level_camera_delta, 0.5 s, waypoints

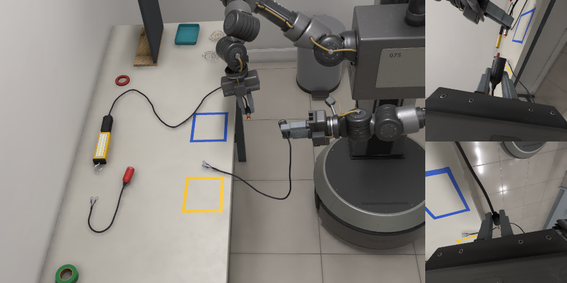R -20 1239 1168, 17 96 -23, 99 -17 2, 16. L 88 1214 1044, -98 16 11, 17 99 2, 24. Camera 1348, -8 76 64, 99 10 0

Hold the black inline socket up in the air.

R389540533500523518484 L501499499501501500476
